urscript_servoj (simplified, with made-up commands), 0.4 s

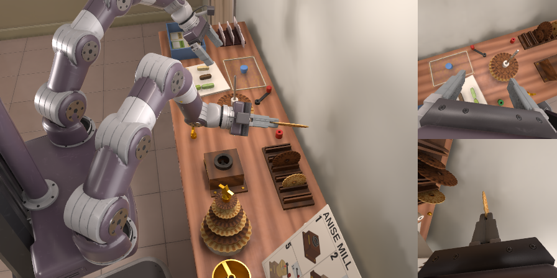R joints -37 52 5 99 70 -72 20, 592 -35 224, 88 -46 -16, 43 60 67, 4. L joints 30 39 14 71 -135 -50 -103, 590 357 226, 46 -36 -81, -69 -72 -8, 94. Torso joints 775. Base. Camera 96 -701 1035, 27 63 -73, 90 -43 -3
right: servoj([-0.6495, 0.9050, 0.0931, 1.7203, 1.2278, -1.2487, 0.3502])
right: rq_move(245)
left: servoj([0.5254, 0.6767, 0.2410, 1.2459, -2.3626, -0.8771, -1.8045])
left: rq_move(0)
set_torso([0.775])
set_base([0.000, 0.000, 0.0000])

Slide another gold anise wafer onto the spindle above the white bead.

right: servoj([-0.6796, 0.9340, 0.1098, 1.7213, 1.0918, -1.3377, 0.1765])
right: rq_move(237)
set_base([0.000, 0.000, -0.0002])
